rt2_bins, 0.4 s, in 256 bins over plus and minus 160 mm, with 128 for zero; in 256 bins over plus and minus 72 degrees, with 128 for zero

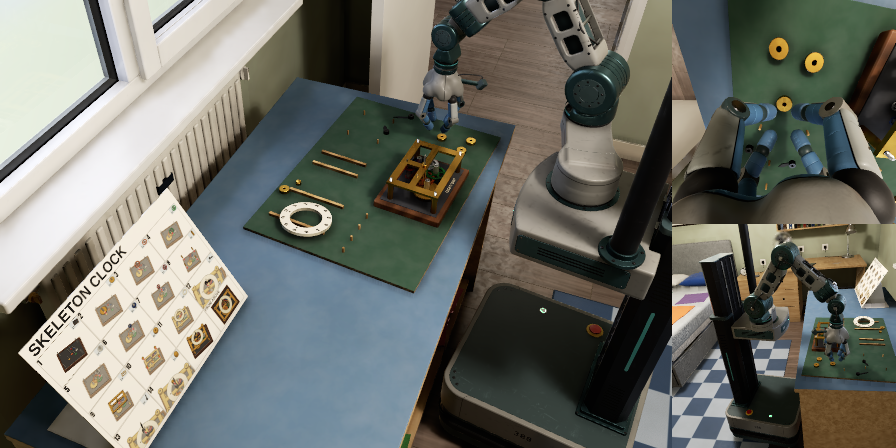R 487 -187 67, 0 0 -100, 56 83 0, 34, tips 0 -27 158, 27 0 157, 0 27 157, -27 0 157. Base. Camera -13 1253 1139, 35 -62 -70, -87 -49 0

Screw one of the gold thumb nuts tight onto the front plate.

0 118 127 103 128 128 128 200 128 128 128 128 128 128 128 128 128 128 128 128 128 128 128
